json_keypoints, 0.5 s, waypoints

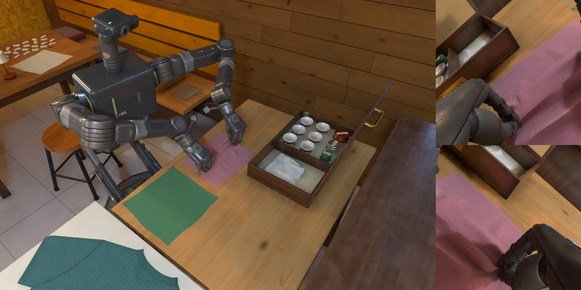R 467 89 15, -2 6 -100, 97 26 0, 0, tips 14 35 125, 24 47 125, 4 49 124, -10 41 57, -22 41 52. L 444 284 15, 0 -7 -100, -100 4 0, 0, tips 15 -39 124, 22 -49 125, 8 -50 124, -10 -41 57, -22 -41 52. Base. Camera 1130 -452 899, -54 51 -67, 70 72 -2
{"right": {"points": [468.8, 81.9, 134.8, 457.1, 86.7, 15.0, 476.4, 91.9, 15.0], "thumb": [14.2, 35.5, 124.5], "index": [23.9, 47.1, 124.7], "middle": [3.6, 49.1, 124.4], "ring": [-9.7, 41.2, 56.8], "little": [-21.5, 40.7, 51.8]}, "left": {"points": [444.1, 292.4, 134.6, 434.3, 284.8, 14.9, 454.3, 284.1, 15.0], "thumb": [14.7, -39.4, 124.3], "index": [22.4, -49.0, 125.3], "middle": [8.1, -50.0, 124.1], "ring": [-10.1, -41.4, 56.5], "little": [-21.6, -40.9, 51.6]}, "base": [0.0, 0.0, 0.000]}

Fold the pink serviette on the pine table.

{"right": {"points": [460.7, 79.7, 174.1, 449.2, 83.8, 54.3, 468.5, 89.0, 54.3], "thumb": [18.2, 65.3, 111.6], "index": [18.8, 33.6, 118.7], "middle": [5.2, 38.7, 118.4], "ring": [-10.1, 43.0, 55.6], "little": [-21.4, 41.4, 51.1]}, "left": {"points": [436.2, 292.4, 173.6, 426.2, 285.2, 53.8, 446.2, 284.5, 53.8], "thumb": [18.4, -68.0, 111.1], "index": [19.1, -34.4, 118.8], "middle": [4.8, -39.3, 117.6], "ring": [-10.0, -42.9, 55.6], "little": [-21.1, -40.6, 51.7]}, "base": [0.1, 0.2, 0.000]}
